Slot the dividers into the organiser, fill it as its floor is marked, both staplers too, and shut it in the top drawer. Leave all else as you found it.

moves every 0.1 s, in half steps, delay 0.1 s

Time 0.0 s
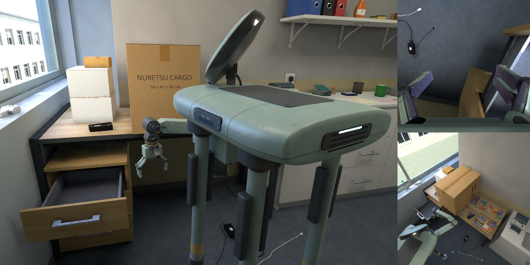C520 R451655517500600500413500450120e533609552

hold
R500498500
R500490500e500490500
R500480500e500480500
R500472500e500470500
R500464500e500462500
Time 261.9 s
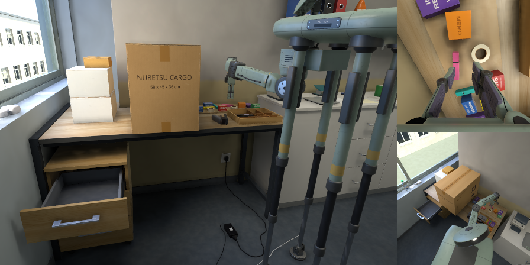C520 R563594708501600499497499400036e561539619

R487520518
hold
R499500501
hold
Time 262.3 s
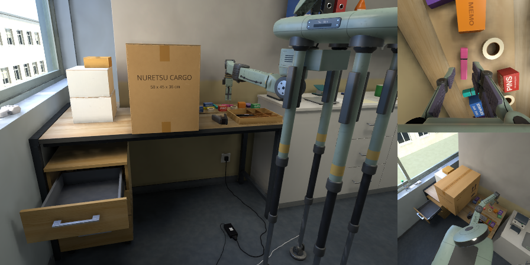C520 R561598713500600500496500400036e566542623

R500504500
R500520500
R500536500
R500542500500502500500
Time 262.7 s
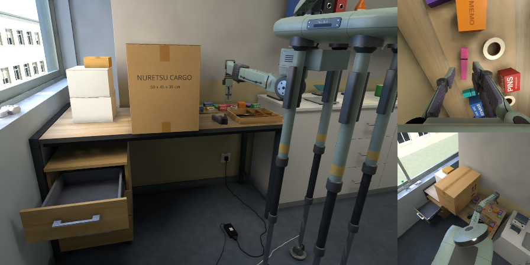C520 R561600713500600500496500400036e566542623

R500536500
R500530500
R500530500500500500477e494508497
R500518500
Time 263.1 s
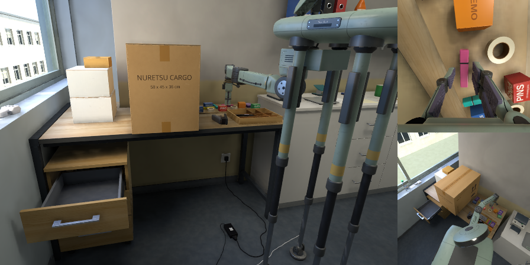C520 R561609713500600500495500400036e565547623

hold
hold
R500500500
hold
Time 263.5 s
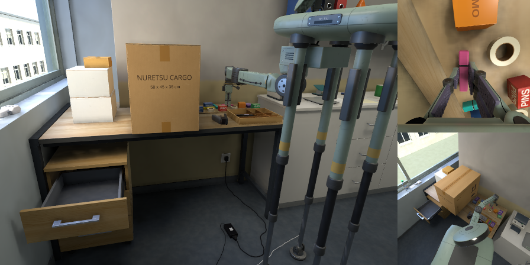C520 R561610713500600500495500400018e565547623

hold
R500500500501500499493
R500494500501500499504
R499470499500500500500
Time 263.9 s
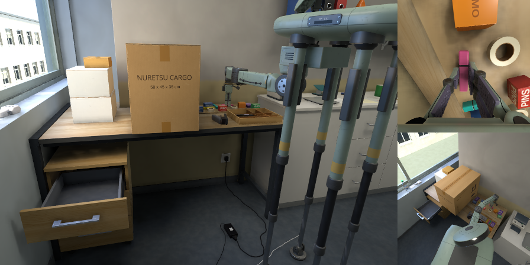C520 R561610713500600500495500400018e564547623

R503446497500502500500
R516440479500514500500
R530448459500530500500e455466460
R544468434499546501500e441468443
